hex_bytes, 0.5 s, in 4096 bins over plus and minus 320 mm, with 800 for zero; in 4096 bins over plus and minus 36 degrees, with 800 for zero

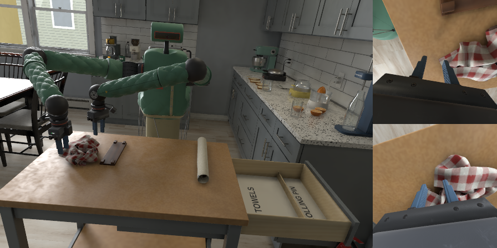R -509 565 997, 0 100 5, 6 -5 100, 40. L -421 570 1215, -1 100 -4, -42 -4 -90, 40. Base. Camera 1473, 3 37 93, 100 -8 0

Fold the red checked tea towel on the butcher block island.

80D7FD8D3800800800A398038598B6800800800A34800800800
